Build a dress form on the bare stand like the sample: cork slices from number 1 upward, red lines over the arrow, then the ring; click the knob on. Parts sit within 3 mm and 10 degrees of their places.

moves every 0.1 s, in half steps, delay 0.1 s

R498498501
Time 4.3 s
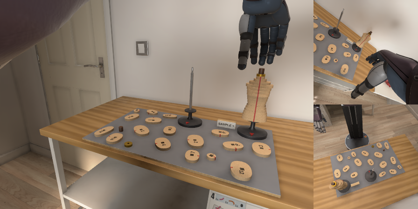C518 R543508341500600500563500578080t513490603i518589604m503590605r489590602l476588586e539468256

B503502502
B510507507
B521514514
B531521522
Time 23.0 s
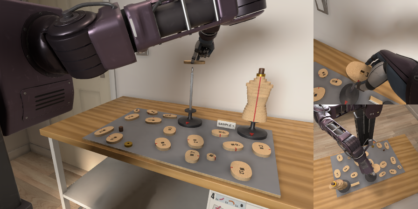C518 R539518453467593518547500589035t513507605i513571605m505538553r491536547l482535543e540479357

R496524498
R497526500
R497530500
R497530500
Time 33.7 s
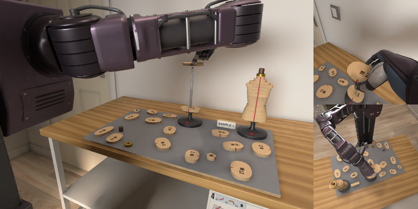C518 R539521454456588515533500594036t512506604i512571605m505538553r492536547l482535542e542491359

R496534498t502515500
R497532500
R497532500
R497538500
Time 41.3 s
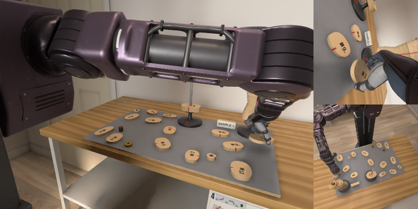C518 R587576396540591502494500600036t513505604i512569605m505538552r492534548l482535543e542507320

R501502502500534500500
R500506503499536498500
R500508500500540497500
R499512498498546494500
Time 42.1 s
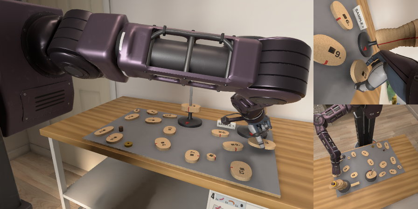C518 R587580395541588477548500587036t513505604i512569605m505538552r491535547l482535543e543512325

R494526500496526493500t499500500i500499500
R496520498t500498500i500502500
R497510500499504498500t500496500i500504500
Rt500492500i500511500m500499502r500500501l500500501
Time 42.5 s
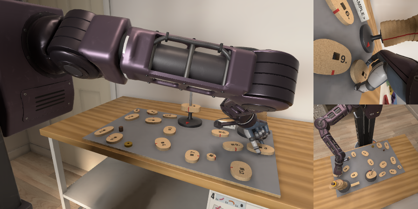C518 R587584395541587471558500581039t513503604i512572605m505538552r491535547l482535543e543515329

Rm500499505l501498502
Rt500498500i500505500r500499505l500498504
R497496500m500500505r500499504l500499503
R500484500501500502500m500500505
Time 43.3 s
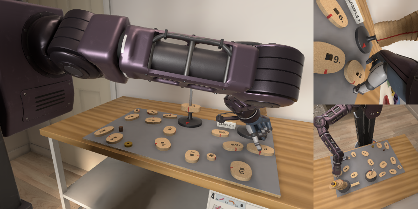C518 R588578394532592477557501582047t513498605i513580606m505537562r491534554l482533548e543511325

R519464495525492539500t500502500i500499500
R518474493527494538500t500504500i500497500m500500499
R513480494524496535500t500508500i500492500m500500497r500500498l500500498
R510484494523496533500t500499499i500501499m500499500r500500501l500499500
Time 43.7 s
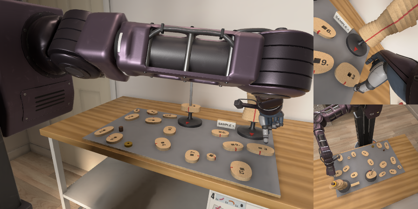C518 R591573394511599492553501585041t513503605i513576606m505537562r491534555l482533550e543508322

R509488495520496533500m500500501r500500501l500500501
R508492491522496536500t500495500r500500501l500500501
R507496489522494539500
R505502491522494539500
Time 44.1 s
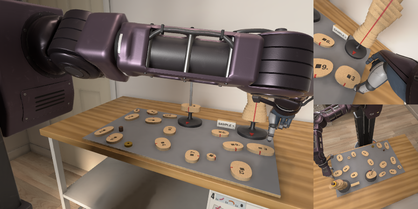C518 R592571392489599506551501586044t513501604i513578605m505537562r492534556l482533550e543508323

R502508493521492534500
R496516495515494524500
R493516498509496514500e501516523
R493512501
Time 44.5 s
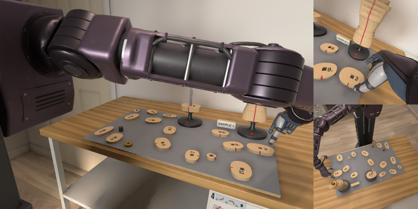C518 R592573391469593517547500588044t513500605i513578605m505537562r492534556l482533550e543513328

R496504501501500502500
hold
hold
hold
R488506505
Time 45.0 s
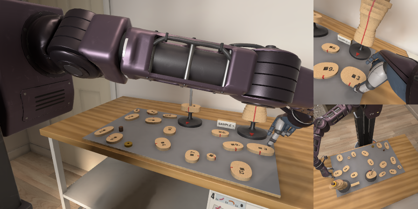C518 R592574391467593518547500588044t513500605i513578605m505537562r492534556l482533550e543514329

R481516508
R475534511
R476548509t500504500i500494500
R482546507
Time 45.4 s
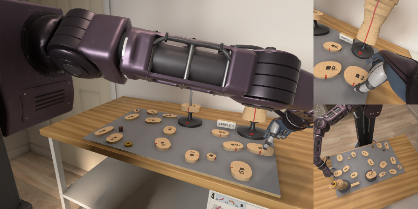C518 R588580393467593518547500588043t513501605i513577605m505537562r492534556l482533550e543516329

R491532502i500494500
R497516500t500503500i500494500
Rt500503500i500494500
Rt500498500i500499500
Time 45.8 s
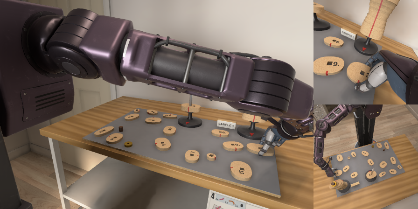C518 R588584393467593518547500588037t513504605i513571605m505537562r492534556l482533550e542518330

Rt500504500i500495500
R497498500t500510500i501490500m500500497r500500498l500500498
R496490501t500514500i501486499l501500498
R494472505r500500497
R486446517501498502500t501515499i501486498m500500497l501501498
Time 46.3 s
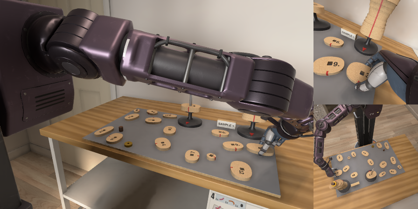C518 R587583394467593517547500588035t512505605i513569605m505537559r492534553l482533548e543517329

R473416533r500500498
R457396549501496504500m500500497r500500498l500500498
R447390558501496504500m500500497r500500498l500500498
R440392566502496506500
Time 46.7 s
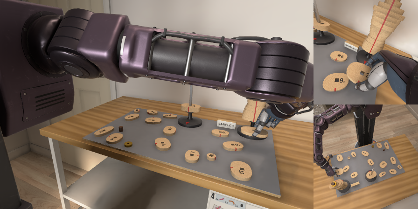C518 R581565402465592517545500589035t513505605i513568605m505537556r492534551l482533546e543510325

R437394571503496503500m500500498r500500498l500500498
R437396571503496503500
R435396575503496503500
R437398577501498504500m500501499r500501498l500501499e508488543
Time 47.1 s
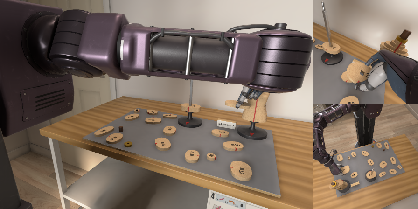C518 R570548413463591518543500590035t513505605i513568605m505537554r492534549l482533544e544507326

R435400581501500504500e507484552
R435402584
R433408585501500502500
R430416590
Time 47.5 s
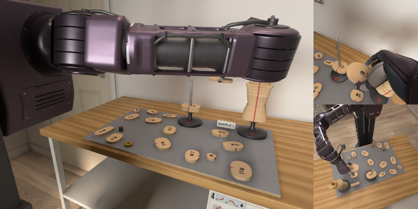C518 R559529429461590518543501590035t513505605i513568605m505538553r492535548l482534543e545504336

R425426594500502497500
R425450591498504494500
R428476582496504493500
R441500563498502494500
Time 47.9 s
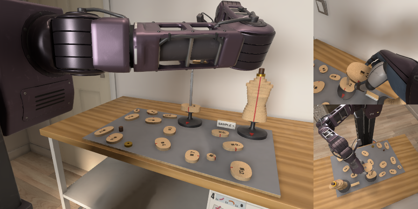C518 R545517446463591518544500590035t513505605i513568605m505538553r492535548l482534543e544501353

R458512540498500494500
R478512521
R490506506500500497500
hold
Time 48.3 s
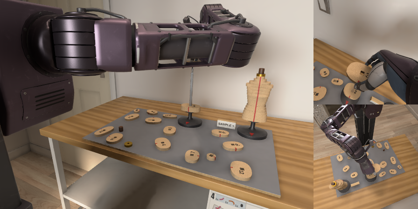C518 R539519454466593516545501589035t513505605i513568605m505538553r492535548l482534543e542501362

hold
hold
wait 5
R497506497500504500500
R497516497
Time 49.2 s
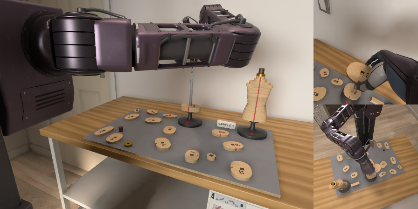C518 R538519454466593517545500589035t513505605i513568605m505538553r492535548l482534543e542501362

R497526497500504500500
R497530500
R497530500e502508493
R497530500e502506493
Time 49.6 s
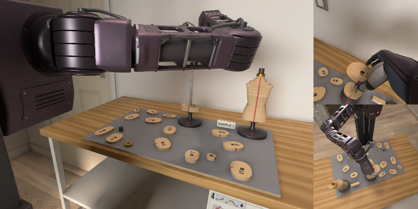C518 R538524454467593518547500588035t513505605i513568605m505538553r492535548l482534543e542503360

R499530498
R497536500
R497546500
R497564500
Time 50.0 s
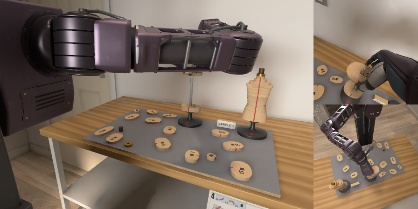C518 R538530454467593518547500588035t513505605i513568605m505538553r492535548l482534543e542504359

R499584498
R499598498
R497600497
R496592498
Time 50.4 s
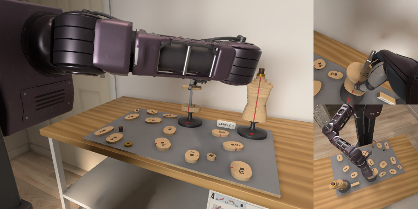C518 R539549454467593517547500588035t513505605i513568605m505538553r492535548l482534543e542512358

R496578498
R497562500t500511500i501490499r500501500l500501500e496520501
R497542500t500504500i500497500l500501500e497512503
R497526500t500499500i500501500r500499500l500499500e498504501
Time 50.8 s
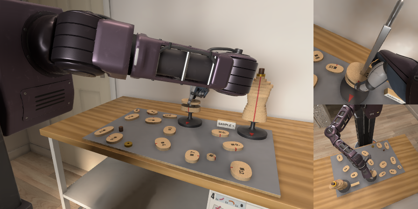C518 R538562454467593517547500588036t513505605i513569605m505538553r492535548l482535543e541517358

Rt500497500i500503500r500499500l500499500
Rt500495500i500504500
R499498498t500491500i500511500m500499504r500500503l500500502
Rt500495500i500509500m500500505r500499503l501499503
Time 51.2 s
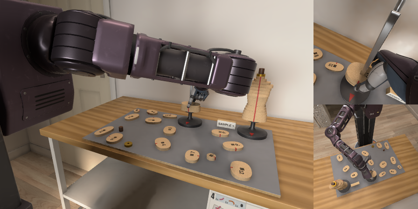C518 R538564454467593518547500588042t512500605i512573605m505538553r492534548l481534543e541517358

Rt500500499i500505500m500500505r500500506l501499505
R505494496t500502500m500500505
R515484487m500499504l500500503
R524466467497494497500r500500502
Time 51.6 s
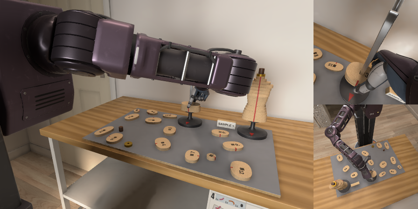C518 R540563453467593518547500588048t512498605i512580605m505537561r492534554l482533549e541517357

R525450437496482493500l500500501
R505456410497470490500t500492499i500508499m500500501l500500501
R471480391497458487500
R436508387494452487500
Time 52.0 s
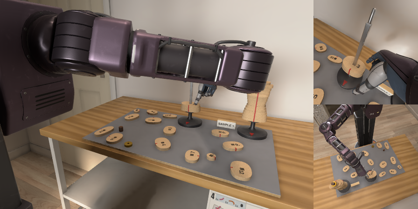C518 R543556440470594512535499594055t512493604i512586605m505537562r492534555l482533550e544513348

R416526391494450487500
R407534398497450490500
R400540403499450490500
R404542411499452490500
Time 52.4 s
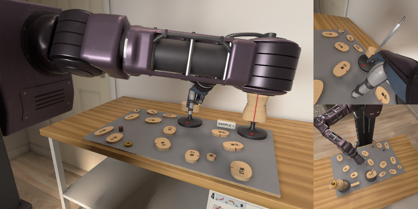C518 R528561420476597501504500600059t512490603i512587604m505537562r492534555l482533550e544510332

R412546423499458493500i500502499
R431544443499470496500
R452538465499482498500
R474526485
